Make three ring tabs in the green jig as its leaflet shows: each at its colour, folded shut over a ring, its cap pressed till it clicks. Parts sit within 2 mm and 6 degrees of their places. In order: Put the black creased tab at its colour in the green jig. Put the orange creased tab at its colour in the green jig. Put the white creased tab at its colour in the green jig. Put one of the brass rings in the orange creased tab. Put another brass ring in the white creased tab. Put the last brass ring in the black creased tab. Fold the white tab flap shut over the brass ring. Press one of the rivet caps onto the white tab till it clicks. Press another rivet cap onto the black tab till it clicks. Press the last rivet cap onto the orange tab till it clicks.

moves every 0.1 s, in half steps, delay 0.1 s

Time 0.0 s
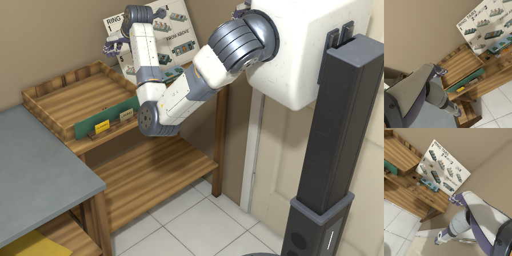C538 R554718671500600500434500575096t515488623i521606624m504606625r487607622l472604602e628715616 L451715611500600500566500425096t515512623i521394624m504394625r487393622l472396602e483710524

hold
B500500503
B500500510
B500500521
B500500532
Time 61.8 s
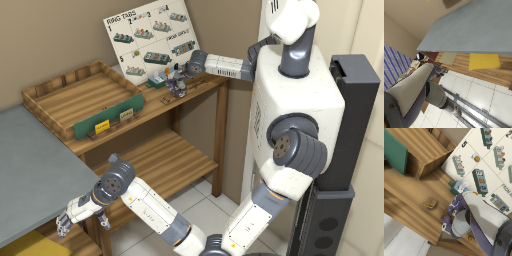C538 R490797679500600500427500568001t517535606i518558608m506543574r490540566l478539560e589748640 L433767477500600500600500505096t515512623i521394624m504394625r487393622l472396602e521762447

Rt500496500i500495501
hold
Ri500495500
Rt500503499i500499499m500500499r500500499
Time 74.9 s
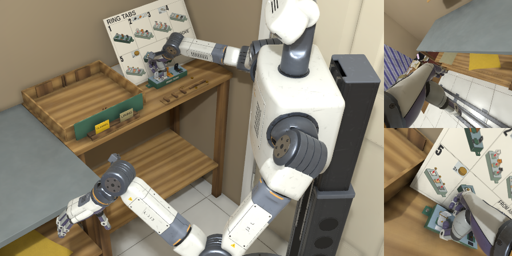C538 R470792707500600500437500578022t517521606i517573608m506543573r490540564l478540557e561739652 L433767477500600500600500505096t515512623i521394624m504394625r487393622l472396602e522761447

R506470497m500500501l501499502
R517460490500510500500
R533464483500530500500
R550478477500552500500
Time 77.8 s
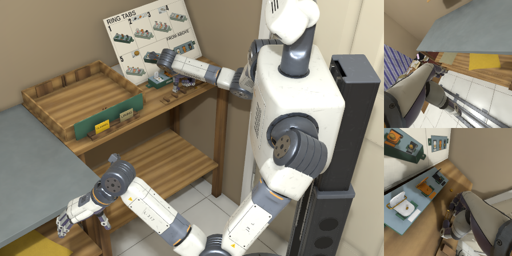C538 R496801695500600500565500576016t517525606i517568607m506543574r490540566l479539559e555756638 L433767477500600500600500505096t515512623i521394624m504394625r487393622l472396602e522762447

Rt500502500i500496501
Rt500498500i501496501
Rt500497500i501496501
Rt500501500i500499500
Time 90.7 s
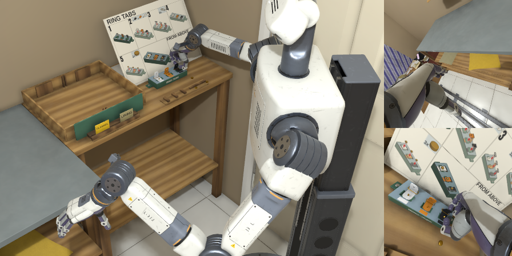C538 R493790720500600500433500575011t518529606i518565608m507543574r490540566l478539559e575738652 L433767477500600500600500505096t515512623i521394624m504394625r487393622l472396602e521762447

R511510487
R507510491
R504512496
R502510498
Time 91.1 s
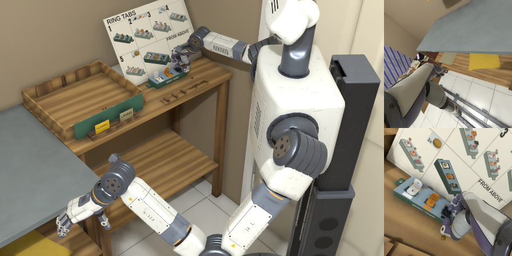C538 R494792718500600500433500574011t518529606i518565608m507543574r490540566l478539559e577739651 L433767477500600500600500505096t515512623i521394624m504394625r487393622l472396602e521762447

R502508498
hold
hold
R492494503e497490506
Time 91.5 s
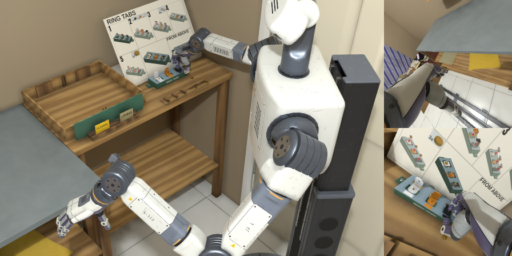C538 R495793718500600500433500575011t518529606i518565608m507543574r490540566l478539559e577739651 L433767477500600500600500505096t515512623i521394624m504394625r487393622l472396602e521762447

R478480506
R458476500
R438484486
R439496474
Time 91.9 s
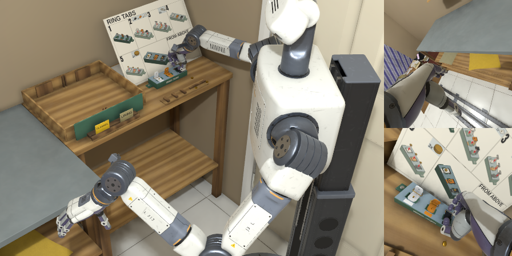C538 R487790717500600500433500575011t518529606i518565608m507543574r490540566l478539559e572737653 L434767477500600500600500505096t515512623i521394624m504394625r487393622l472396602e521762447

R455500472
R476502476
R493502487
R501502492
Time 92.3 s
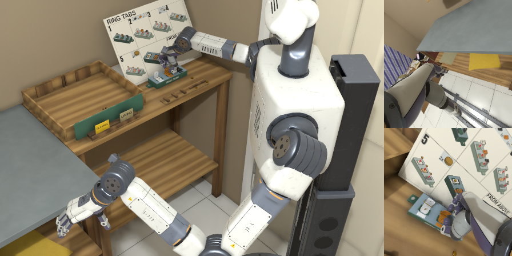C538 R481790713500600500433500574011t518529606i518565608m507543574r490540566l478539559e569738653 L433767477500600500600500505096t515512623i521394624m504394625r487393622l472396602e521762447

R507502493
R509502491
R513502487
R513506487
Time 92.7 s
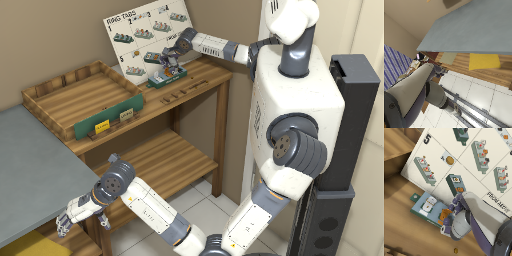C538 R483790711500600500433500575011t518529606i518565608m507543574r490540566l478539559e571739652 L433767477500600500600500505096t515512623i521394624m504394625r487393622l472396602e521762447

R511510489
R507512493
R504512496
R502508498
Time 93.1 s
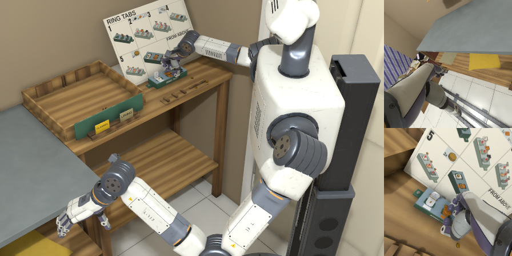C538 R484792709500600500433500575011t518529606i518565608m507543574r490540566l478539559e573740651 L433767477500600500600500505096t515512623i521394624m504394625r487393622l472396602e521762447

R500506498
R500504498
hold
R492494503
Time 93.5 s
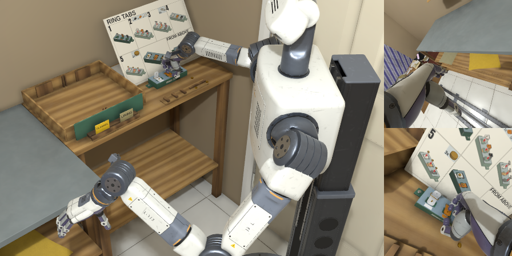C538 R484793709500600500433500575011t518529606i518565608m507543574r490540566l478539559e573741651 L433767477500600500600500505096t515512623i521394624m504394625r487393622l472396602e521762447

R478480506
R458476500
R440484486
R439496474
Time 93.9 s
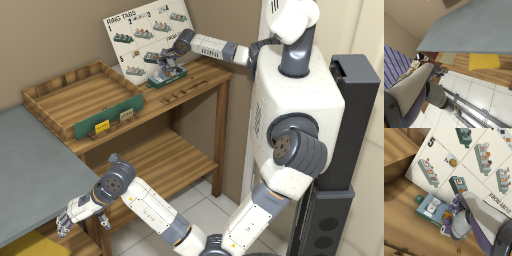C538 R477790708500600500433500575011t518529606i518565608m507543574r490540566l478539559e567739652 L433767477500600500600500505096t515512623i521394624m504394625r487393622l472396602e521762447

R453500470
R474502476
R491502487
R501500492
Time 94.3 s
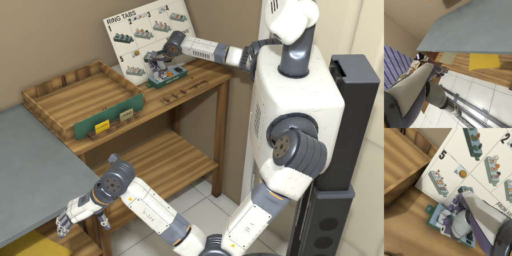C538 R470790704500600500433500575011t518529606i518565608m507543574r490540566l478539559e563740652 L433767477500600500600500505096t515512623i521394624m504394625r487393622l472396602e521762447

R507502493
R509502491
R513504487
R513506487
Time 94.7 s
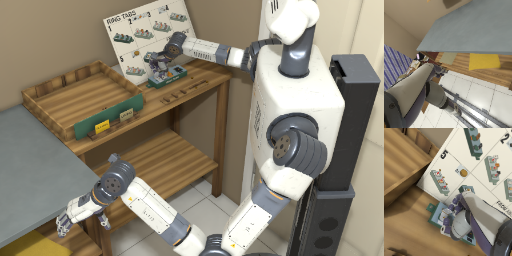C538 R472790702500600500433500575011t518529606i518565608m507543574r490540566l478539559e565741651 L433767477500600500600500505096t515512623i521394624m504394625r487393622l472396602e521762447

R511510487
R507510491
R504510496e506498499
R502508498
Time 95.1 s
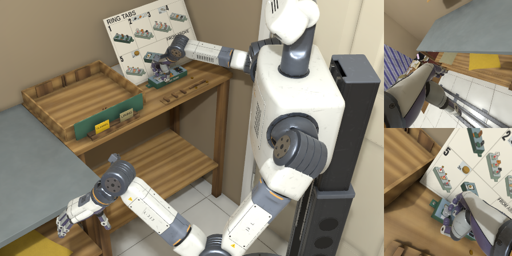C538 R474792700500600500433500575011t518529606i518565608m507543574r490540566l478539559e567742650 L433767477500600500600500505096t515512623i521394624m504394625r487393622l472396602e522762447

R502508500
hold
hold
hold
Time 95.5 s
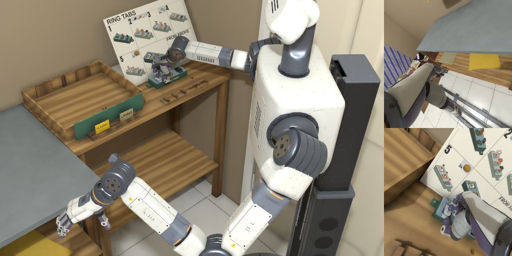C538 R474793700500600500433500575011t518529606i518565608m507543574r490540566l478539559e568742650 L433767477500600500600500505096t515512623i521394624m504394625r487393622l472396602e522761447

hold
R510492497500496500500
R522484496500488500500
R538484494500470500500
R551490491500452500500
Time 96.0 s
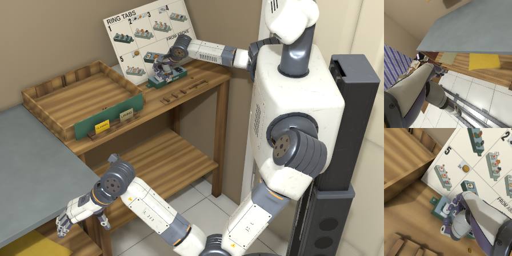C538 R478791699500600500426500568011t518529606i518566608m507543574r490540566l478539559e573740651 L433767477500600500600500505096t515512623i521394624m504394625r487393622l472396602e522761447

R557496491500438500500
R559498490500428500500
R557500491500422500500
R553500491498422500500
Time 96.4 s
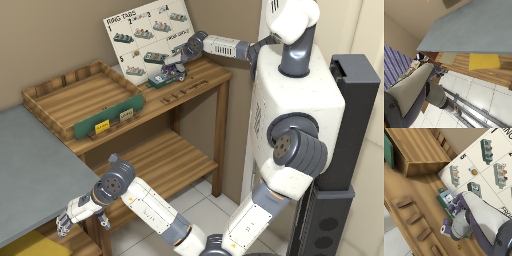C538 R490790697500600501403500526011t518529606i518565608m507543574r490540566l478539559e584734652 L433767477500600500600500505096t515512623i521394624m504394625r487393622l472396602e522761447

R553500491498422500500
R553498491498420500500
R557502491500420500500
R557504491500422500500
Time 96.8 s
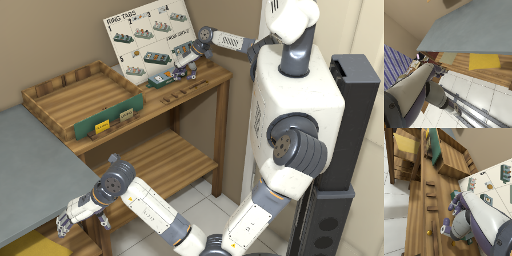C538 R501790695500600501404500472011t518529606i518565608m507543574r490540566l478539559e584733653 L433767477500600500600500505096t515512623i521394624m504394625r487393622l472396602e522761447

R555514491498430500500
R547520491498442498500
R530526495498460498500
R512524497500478498500
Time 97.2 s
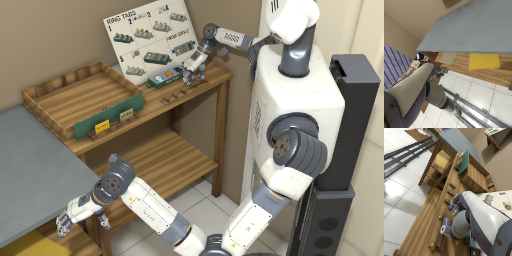C538 R510794694499600500423500436011t518529606i518565608m507543574r490540566l478539559e581732654 L433767477500600500600500505096t515512623i521394624m504394625r487393622l472396602e522761447

R502516500
R500508500
R500502500
R500500500500500500500
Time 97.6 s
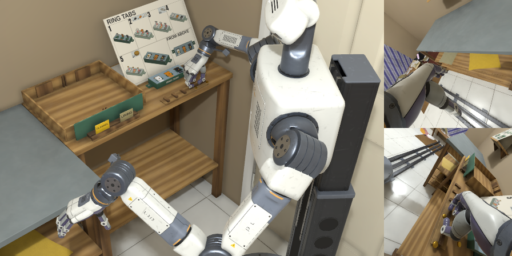C538 R510796694500600500425500434011t518529606i518565608m507543574r490540566l478539559e579732654 L433767477500600500600500505096t515512623i521394624m504394625r487393622l472396602e522761447

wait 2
R500508500
R500514500
R502518500
R500516500
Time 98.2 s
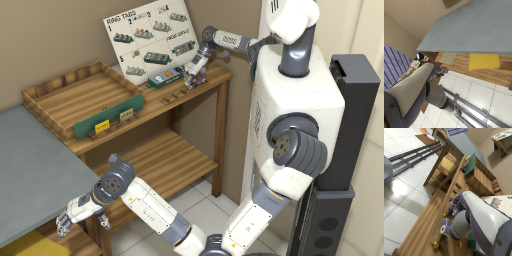C538 R510798694500600500425500434011t518529606i518565608m507543574r490540566l478539559e578733654 L433767477500600500600500505096t515512623i521394624m504394625r487393622l472396602e522761447

hold
R500504500
hold
hold
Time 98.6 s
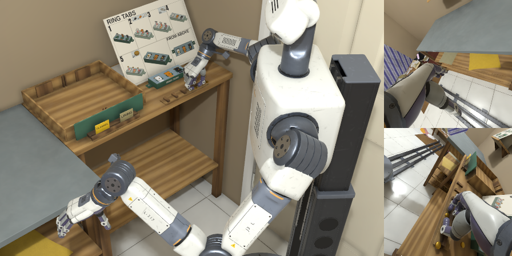C538 R510799694500600500425500434011t518529606i518565608m507543574r490540566l478539559e578733654 L433767477500600500600500505096t515512623i521394624m504394625r487393622l472396602e522761447

R500502500
Rt499505500i500495500
hold
Rt500505500i501495500
Ri501495500
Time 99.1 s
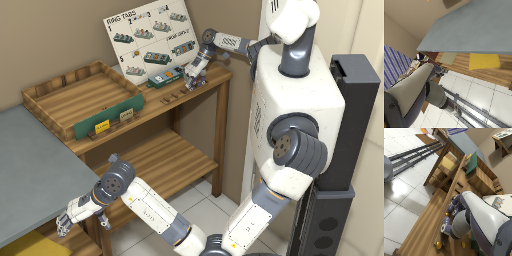C538 R511799694500600500425500434005t518532607i518561608m507543574r490540566l478539559e578733654 L434767477500600500600500505096t515512623i521394624m504394625r487393622l472396602e522761447

Ri501495500
Rt499502500i500495500
Rt499503500i500495500
Rt499500499i500499499
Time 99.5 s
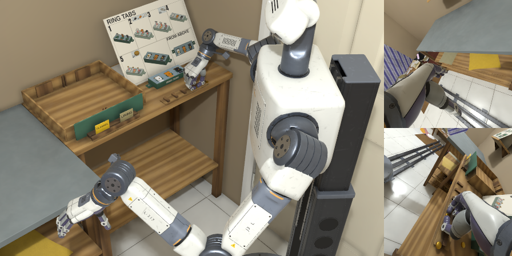C538 R511799694500600500425500434001t518534607i518556609m507543574r490540566l478539559e578733654 L433767477500600500600500505096t515512623i521394624m504394625r487393622l472396602e522761447

Rt500502498i501497498m500500499r500500499l501500499
Rt500503497i501497497m500500497r500500497l501500497
Ri500496498
Rt500503499i500497499m500500497r500500497
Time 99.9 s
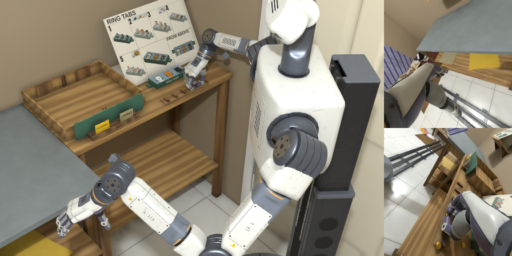C538 R510799694500600500425500434001t518534606i519556608m507543572r490540563l479540557e578733654 L433767477500600500600500505096t515512623i521394624m504394625r487393622l472396602e522761447

Rm500500497r500500497l500500498
Rm500500497
Rm500500497r500501498l500501498
hold
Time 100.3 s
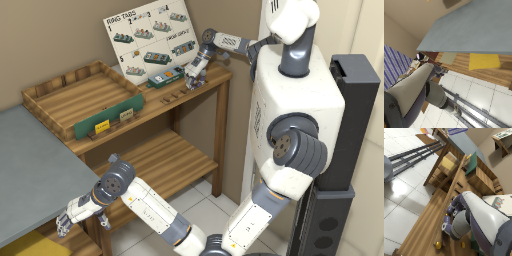C538 R510799694500600500425500434001t518534607i519556608m507543568r490540561l479540555e578733654 L433767477500600500600500505096t515512623i521394624m504394625r487393622l472396602e522761447

R500494500
R500480500500502500500
R496462500500514500500
R488444503500532500500
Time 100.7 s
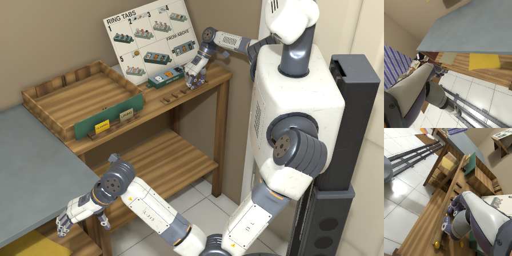C538 R510795694500600500423500436001t518534607i519556608m507543567r490541560l479541554e580732654 L433767477500600500600500505096t515512623i521394624m504394625r487393622l472396602e522761447

R473444507500550500500
R447454511500564500500e522494498
R429474513500574500500e508496501
R423488515500578500500m500501500r500501499e498496502
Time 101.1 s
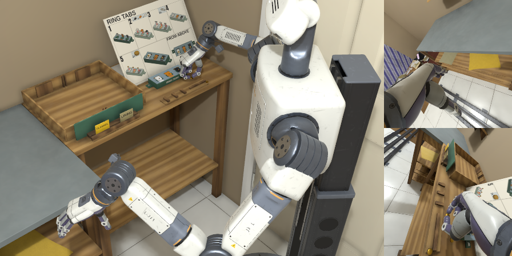C538 R501786696501600500404501473001t518534607i519556608m507543567r490541560l479541554e585731653 L434767477500600500600500505096t515512623i521394624m504394625r487393622l472396602e521762447

R423498515500580500500t500504498i501496498m500501499l500500499e490494505
R423500515500578502500i501495498m500501498r500501498
R421500516500576502500t500505497i501495497m500500497r499501498l500501498
R421500516502574502500t501506497i501494497m500500497r499501498
